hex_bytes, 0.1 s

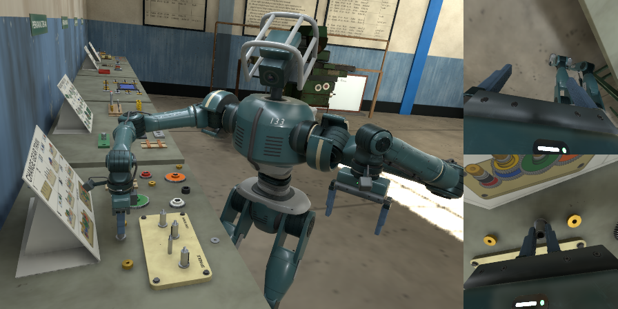R -271 564 837, 0 100 0, -33 0 94, 19. L 339 399 709, 1 100 1, -83 0 56, 110. Base. Camera 607, 3 34 94, 100 -10 0

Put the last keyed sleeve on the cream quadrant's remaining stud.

78F7AE74F803801743EB7800800800800800800000800800800
